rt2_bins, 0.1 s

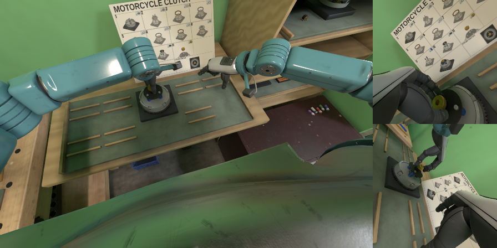R 469 -232 125, 32 0 -95, 67 70 23, 64, tips 15 -7 124, 15 100 125, 7 44 74. L 510 -2 120, -1 -1 -100, -98 -18 1, 31, tips 15 -24 125, 24 -69 125, 7 -70 125. Base. Camera 113 -19 530, 44 -14 -89, -29 -96 0

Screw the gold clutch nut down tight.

0 128 128 128 128 128 128 86 128 128 128 128 128 128 128 128 128 128 128 128 128 129 169 195 128 128 128 128 128 128 128 127 128 128 128 128
